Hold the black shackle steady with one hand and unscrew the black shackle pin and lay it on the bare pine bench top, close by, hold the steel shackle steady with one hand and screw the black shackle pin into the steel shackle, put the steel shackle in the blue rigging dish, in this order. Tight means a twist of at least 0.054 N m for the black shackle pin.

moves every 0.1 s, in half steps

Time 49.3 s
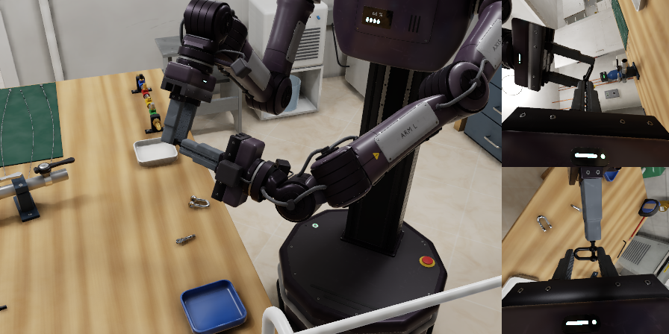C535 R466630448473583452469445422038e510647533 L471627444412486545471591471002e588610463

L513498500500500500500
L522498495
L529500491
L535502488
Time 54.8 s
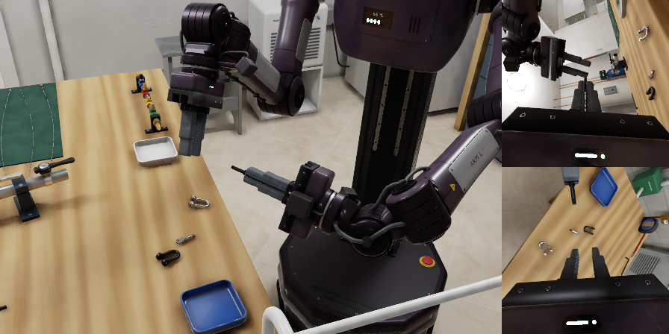C535 R474629440488585449465448422021e517644524 L497631430412486545471591471002e607617456

R505492513 L440488537
R501496506501498502500 L442488536
L451490531
R501498502500500500500 L461492525
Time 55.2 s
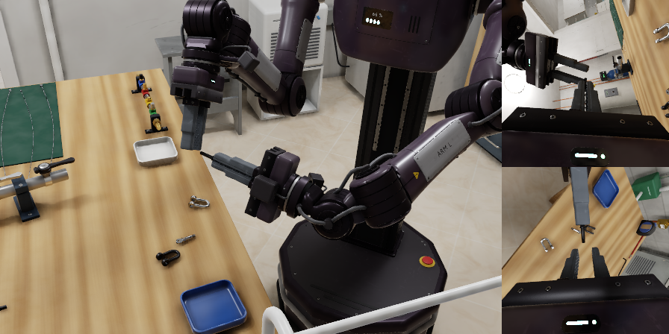C535 R475628442488585449468448421021e518644524 L484629437412486545471591471002e599615459

L472492520
L480492518
L491494512
hold
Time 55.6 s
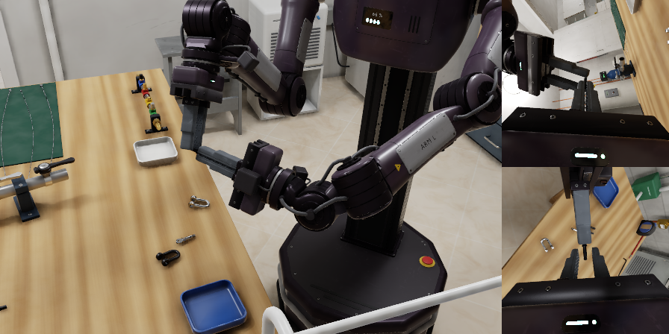C535 R475628442488585449468448421021e518644524 L478628440412486545471591471002e594614461

hold
L505498504
hold
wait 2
R501496502500498500478
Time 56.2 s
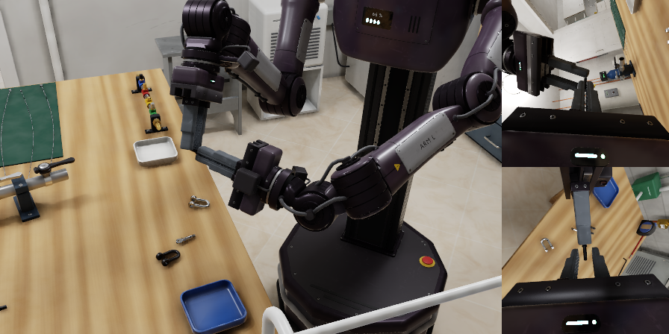C535 R475628442488585449468448421021e518644524 L478629440412486545471591471002e594614461

hold
hold
hold
hold
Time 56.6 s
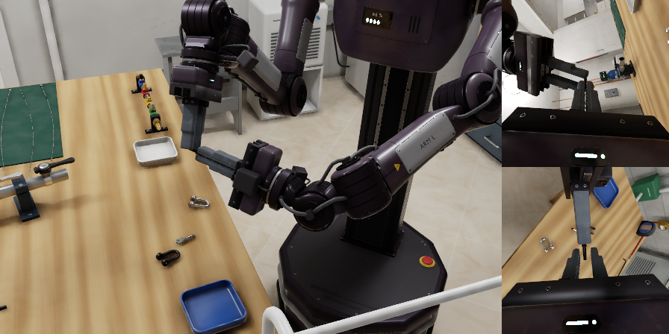C535 R474628442489585449468448421018e518644524 L478629440412486545471591471002e594614461

hold
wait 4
L505498504500500500516
hold
hold
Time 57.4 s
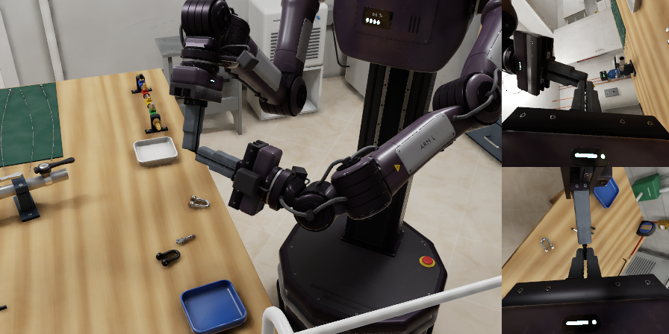C535 R474628442489585449468448421005e518644524 L478629440412486545471591471002e594614461

hold
hold
hold
R499498503
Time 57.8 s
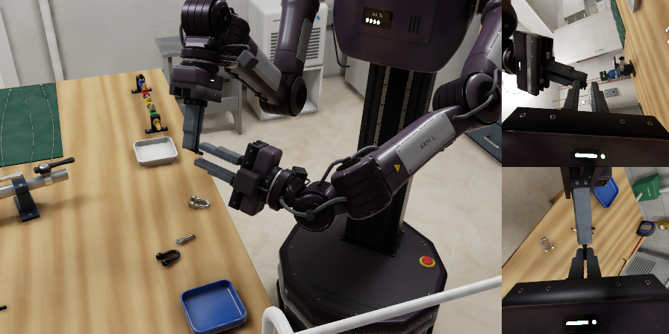C535 R474628442489585449468448421005e518644524 L478629440412486545471591471018e594614461

R490496507
R477498512501504497500
R463504511501510490500
R456516503505522479500 L503496505
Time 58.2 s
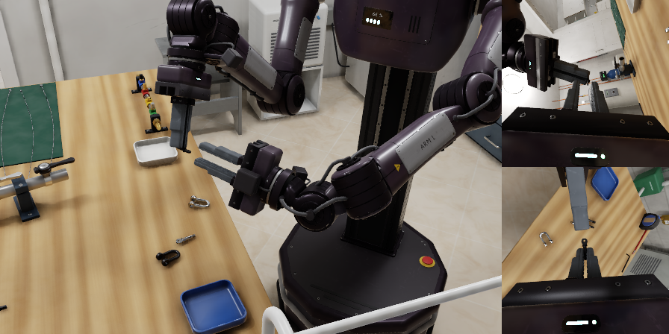C535 R468629443491586450461451422005e517643523 L478629440412486545471591471018e594614461

R460532485510536467500
R465542473513546461500
R468544470517550459500
R468548470518550461500
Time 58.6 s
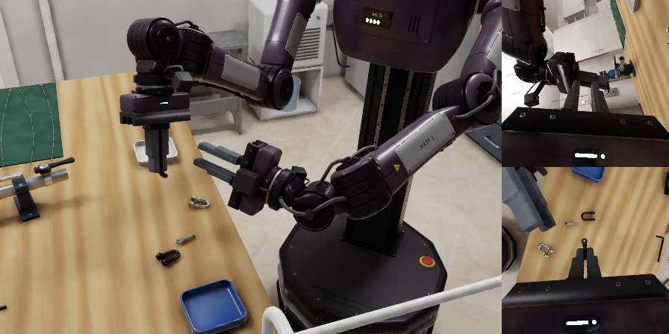C535 R460639437503593462425477438005e510636518 L478629440412486545471591471018e594614461

R469554471520550465500
R473564476518544470500
R483580486513530482500
R493586495505516493500
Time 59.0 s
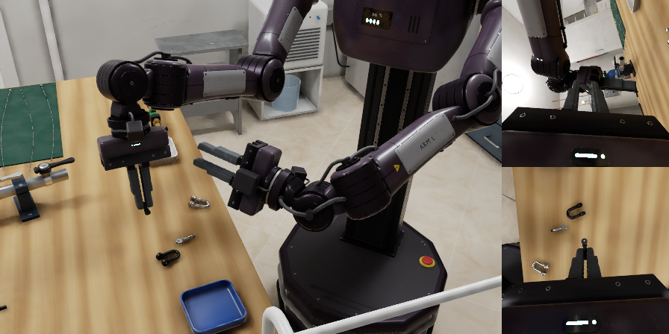C535 R454655433512595472408500460005e504628513 L478629440412486545471591471018e594614461

R500570500
R503550501
R504532500500500500500
R503518501500500500519
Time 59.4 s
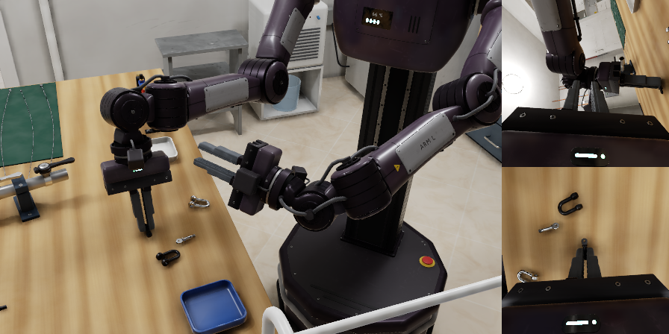C535 R454665432512595471408500462005e506631514 L478629440412486545471591471018e594614461

hold
hold
R504498503
hold
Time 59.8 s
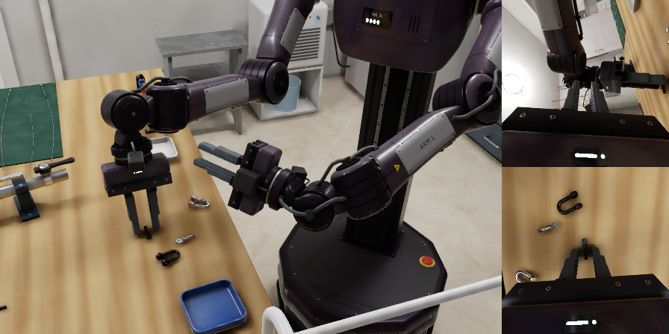C535 R454666432512595471408500461024e507631514 L478629440412486545471591471018e594614461

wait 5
L506496503
L508496502
hold
hold
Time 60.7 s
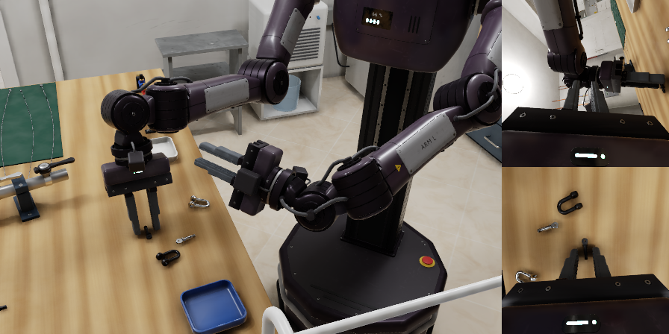C535 R454666432512595471408500461024e507631514 L478628440412486545471591471018e595614461

hold
R500488504
R500474509
R498458513
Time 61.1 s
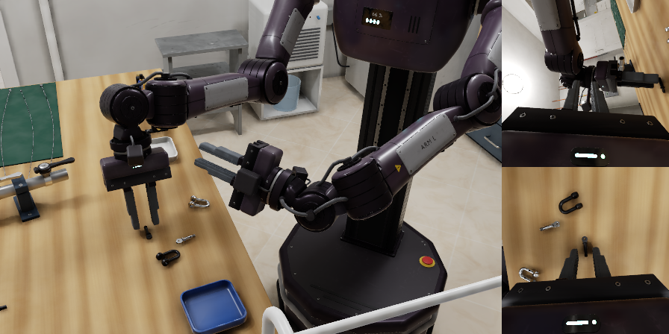C535 R454662433512595471408500461024e506631514 L478629439412486545471591471018e595614461

R496448518
R497454515
R499468510
R500484504
